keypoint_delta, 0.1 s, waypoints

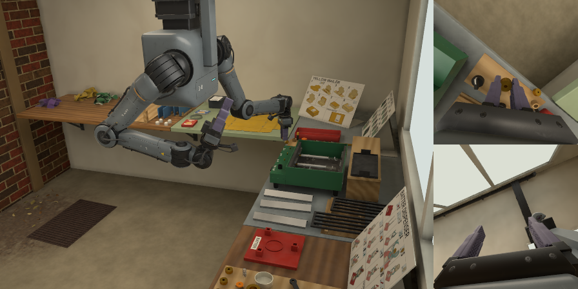R 13 389 1272, 42 -89 -14, 17 -7 98, 94. L 344 839 2121, 0 100 1, -17 -1 99, 23. Base. Camera 932, -2 38 93, 100 5 0

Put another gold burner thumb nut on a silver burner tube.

R499499499503501502501502502 L511442480500500491497500507 B500500500
